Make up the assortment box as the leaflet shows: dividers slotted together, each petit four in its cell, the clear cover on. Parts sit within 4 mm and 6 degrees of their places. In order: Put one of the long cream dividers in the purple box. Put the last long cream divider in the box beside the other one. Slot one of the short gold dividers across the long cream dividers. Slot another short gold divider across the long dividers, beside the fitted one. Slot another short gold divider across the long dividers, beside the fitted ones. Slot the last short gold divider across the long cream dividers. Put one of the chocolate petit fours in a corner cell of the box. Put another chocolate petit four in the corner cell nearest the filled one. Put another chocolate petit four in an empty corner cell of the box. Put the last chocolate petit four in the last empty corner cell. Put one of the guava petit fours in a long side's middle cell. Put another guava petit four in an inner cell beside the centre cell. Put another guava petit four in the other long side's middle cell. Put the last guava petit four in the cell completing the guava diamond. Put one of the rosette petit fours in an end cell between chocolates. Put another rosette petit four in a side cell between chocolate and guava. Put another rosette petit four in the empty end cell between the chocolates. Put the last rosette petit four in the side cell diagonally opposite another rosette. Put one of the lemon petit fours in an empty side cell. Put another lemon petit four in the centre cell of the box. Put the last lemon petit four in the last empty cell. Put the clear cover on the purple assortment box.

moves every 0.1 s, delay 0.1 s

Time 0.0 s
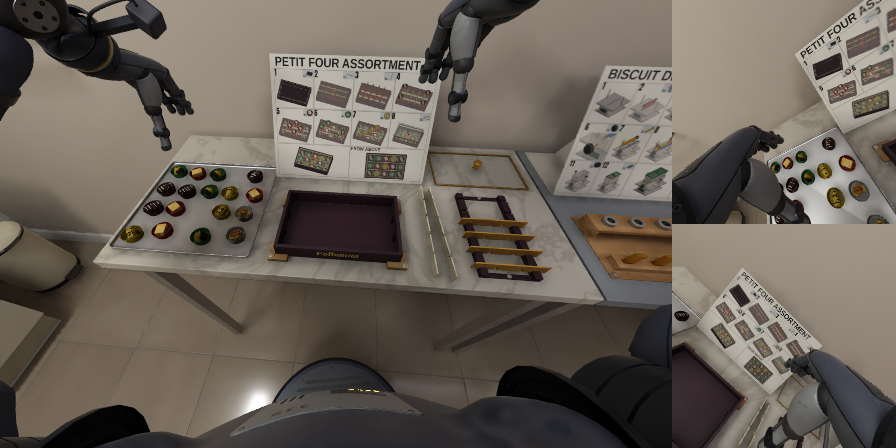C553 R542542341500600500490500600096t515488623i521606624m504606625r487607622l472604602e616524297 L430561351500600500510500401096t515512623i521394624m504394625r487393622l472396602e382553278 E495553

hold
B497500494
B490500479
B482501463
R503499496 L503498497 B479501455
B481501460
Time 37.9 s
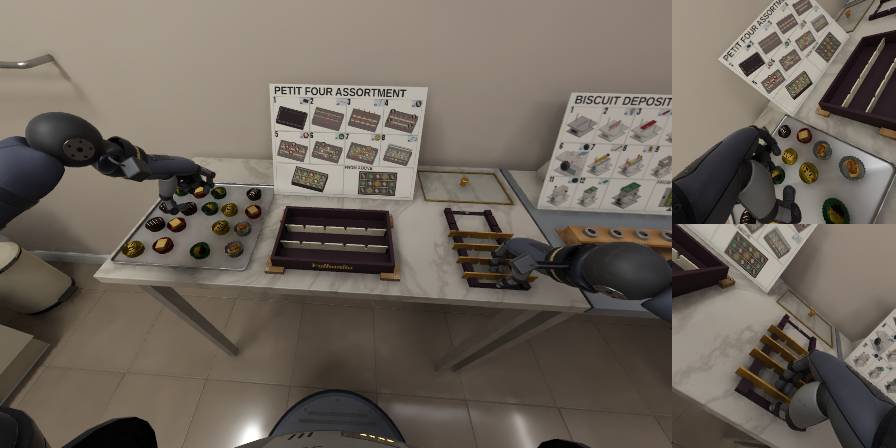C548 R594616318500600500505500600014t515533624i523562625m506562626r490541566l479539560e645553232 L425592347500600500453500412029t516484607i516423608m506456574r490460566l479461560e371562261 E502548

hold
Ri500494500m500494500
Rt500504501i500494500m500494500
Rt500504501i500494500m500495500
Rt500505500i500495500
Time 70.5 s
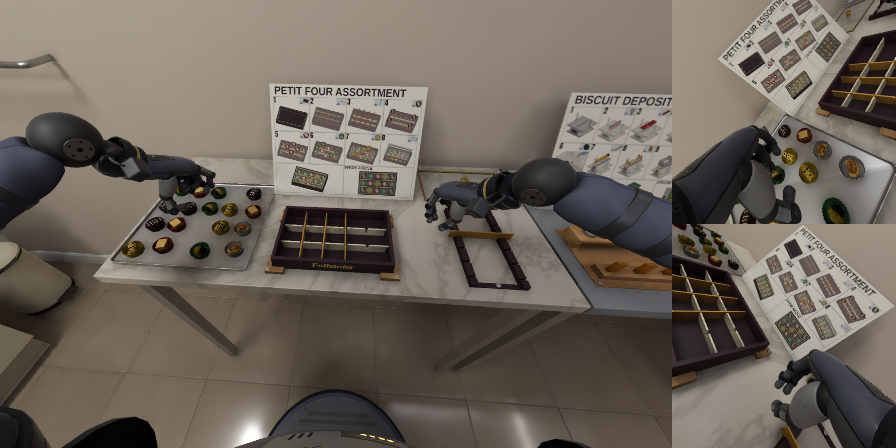C548 R568604346497600504457495590014t515532624i524562626m506561625r490540566l479539559e638560265 L425592347500600500453500412029t516484607i516423608m506456574r490460566l479461560e371562261 E502548

R539500502498519499500
R538500502498520499500
R538500501498520499500
R537504501499519499500
R532509501499516499500
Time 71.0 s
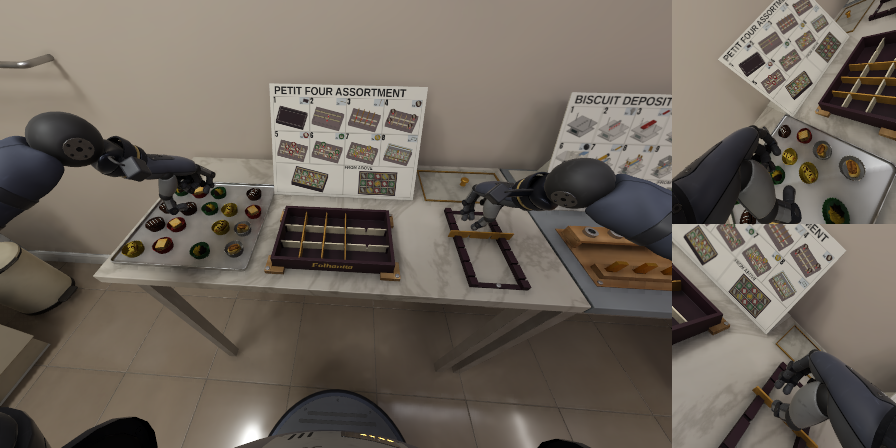C548 R588604347499600501492499600014t515532624i524562626m506561625r490540566l479539559e641559258 L425592347500600500453500412029t516484607i516423608m506456574r490460566l479461560e371562261 E502548

R521514501499510499500
R509517501499505499500
R502512500
R499504500500500500500
hold
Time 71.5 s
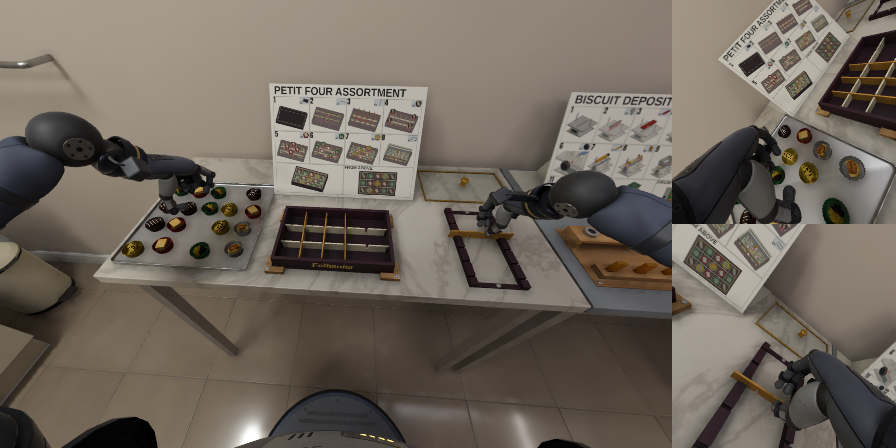C548 R596611347500600500505500600014t515532624i524562626m506561625r490540566l479539559e641560256 L425592347500600500453500412029t516484607i516423608m506456574r490460566l479461560e371562261 E502548

hold
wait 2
R500505500
R500511500
R500513501
R499512501
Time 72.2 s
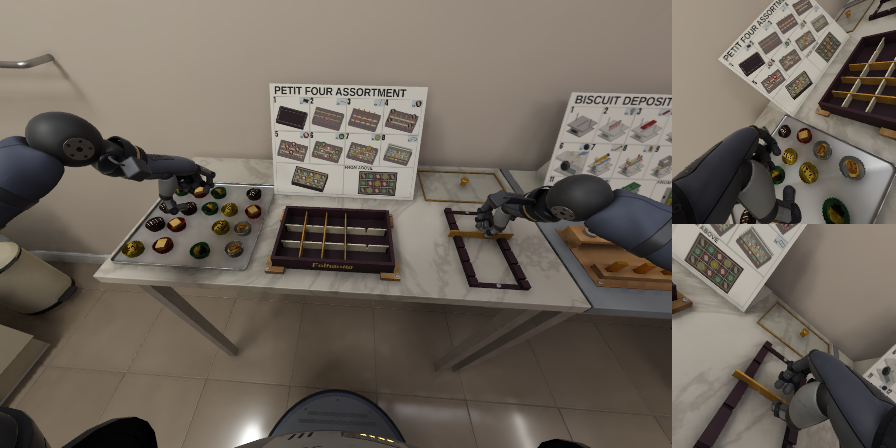C548 R596613348500600500505500600014t515532624i524562626m506561625r490540566l479539559e641561257 L425592347500600500453500412029t516484607i516423608m506456574r490460566l479461560e371562261 E502548

R499507500
hold
hold
hold
Rt500504500i500495499m500497500
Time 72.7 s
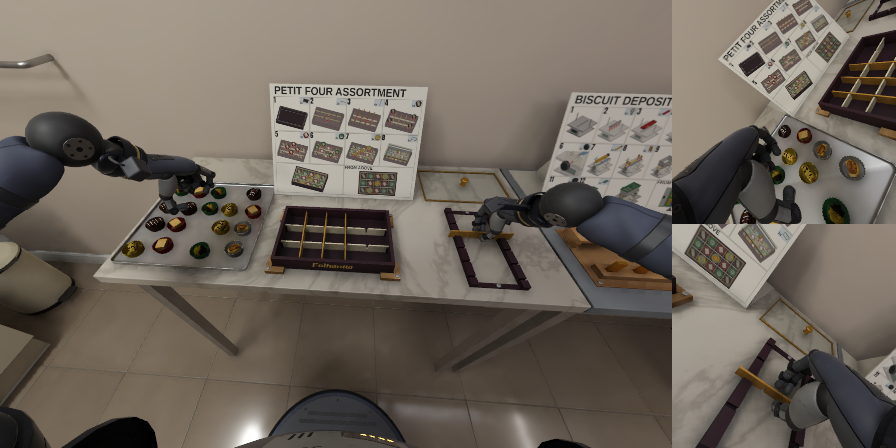C548 R596616348500600500505500600014t515532624i524562626m506561625r490540566l479539559e641561257 L425592347500600500453500412029t516484607i516423608m506456574r490460566l479461560e371562261 E502548

Ri500494499m500496500
Rt500504500i500495500m500496500
Rt500504500i500496500m500496500
Rt500504500i500496500m500496500
Rt500504500i500495500m500495500
